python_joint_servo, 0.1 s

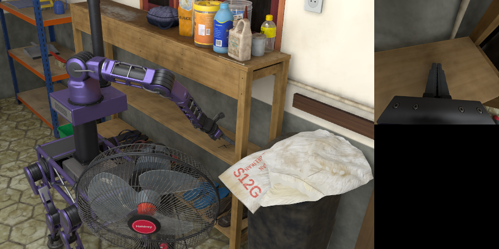R joints -33 92 40 78 8 -28 120, 334 621 604, 27 71 -65, 94 -35 1, 1. Torso joints 86. Camera 1659 -744 1676, -69 56 -46, 63 78 0
arm.servo_j([-0.583, 1.608, 0.694, 1.365, 0.133, -0.488, 2.101])
arm.gripper.move(0.001)
torso.move(0.086)

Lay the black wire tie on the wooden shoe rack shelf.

arm.servo_j([-0.582, 1.610, 0.695, 1.364, 0.131, -0.488, 2.101])
arm.gripper.move(0.022)
